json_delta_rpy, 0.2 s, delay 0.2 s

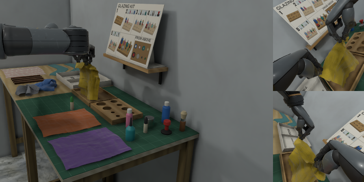R 609 158 231, 21 15 -97, 79 56 26, 0, tips 15 38 123, 24 52 125, 6 50 124, -14 43 57. L 616 304 212, 20 -7 -98, -92 34 -21, 0, tips 16 -45 123, 24 -51 125, 6 -46 123, -14 -43 56. Base. Camera 49 -1109 531, 55 77 -32, 82 -57 5

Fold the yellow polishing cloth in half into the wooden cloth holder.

{"right": {"position": {"x": 9.8, "y": -0.3, "z": -9.0}, "rotation": {"roll": 0.4, "pitch": -1.0, "yaw": -0.7}}, "left": {"position": {"x": 9.4, "y": -0.7, "z": -10.0}, "rotation": {"roll": -0.1, "pitch": -0.8, "yaw": 0.4}}}
